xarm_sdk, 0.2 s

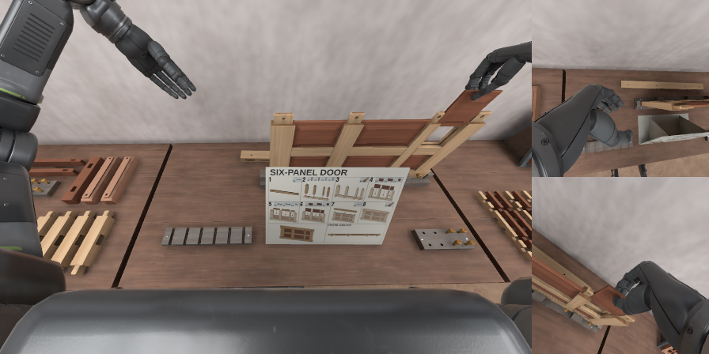R 523 -561 411, 2 -2 -100, 100 7 2, 4, tips 14 36 125, 20 54 125, 5 54 125, -13 53 121, -27 52 109. L 509 198 439, -35 -67 -65, -78 -18 61, 50, tips 15 -14 125, 21 -79 126, 4 -79 126, -12 -80 122, -27 -82 109. Base. Head 0 55. Camera 64 -1 671, 57 0 -82, 0 -100 0
right.set_servo_cartesian([522.9, -561.2, 411.4, 178.9, 1.1, 94.0])
right.set_gripper_position(35)
right.move_thumb(14.3, 35.5, 124.6)
right.move_index(20.1, 54.5, 125.3)
right.move_middle(4.5, 54.5, 125.1)
right.move_ring(-13.1, 53.5, 121.1)
right.move_little(-27.1, 51.6, 108.6)
left.set_servo_cartesian([508.7, 198.3, 438.6, 137.1, -27.2, -53.9])
left.set_gripper_position(444)
left.move_thumb(15.0, -13.9, 124.6)
left.move_index(21.0, -79.3, 126.0)
left.move_middle(4.4, -78.8, 125.5)
left.move_ring(-12.4, -80.2, 121.9)
left.move_little(-27.1, -81.5, 108.9)
base.move(0.0, 0.0, 0.0)
head.move(-0.1, 54.9)

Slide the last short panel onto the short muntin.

right.set_servo_cartesian([521.9, -561.9, 377.5, 178.6, 1.6, 94.0])
right.set_gripper_position(0)
right.move_thumb(16.3, 54.5, 117.6)
right.move_index(19.8, 42.5, 120.4)
right.move_middle(4.0, 51.1, 123.5)
right.move_ring(-12.3, 50.8, 120.0)
right.move_little(-27.1, 51.7, 108.6)
left.set_servo_cartesian([508.6, 198.2, 438.5, 137.0, -27.3, -53.9])
left.set_gripper_position(442)
left.move_thumb(15.0, -14.0, 124.7)
left.move_index(21.1, -79.1, 126.0)
left.move_middle(4.4, -78.9, 125.5)
left.move_ring(-12.4, -80.4, 122.0)
left.move_little(-27.2, -81.7, 108.9)
